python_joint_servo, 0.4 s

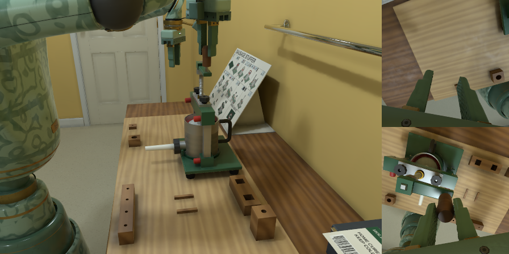R joints 103 11 -73 61 139 -136 -108, 570 -75 366, 1 3 -100, 50 -87 -2, 24. L joints 88 49 -71 90 130 -128 -126, 524 298 265, 0 0 -100, -52 -85 0, 36. Torso joints 341. Base. Camera 412 -822 485, 14 91 -39, 99 -15 -1
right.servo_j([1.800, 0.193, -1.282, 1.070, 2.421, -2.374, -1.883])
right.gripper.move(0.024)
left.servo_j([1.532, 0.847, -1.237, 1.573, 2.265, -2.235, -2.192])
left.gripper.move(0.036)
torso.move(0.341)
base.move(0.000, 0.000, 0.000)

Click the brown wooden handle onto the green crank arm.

right.servo_j([1.763, 0.202, -1.274, 1.097, 2.378, -2.348, -1.891])
right.gripper.move(0.014)
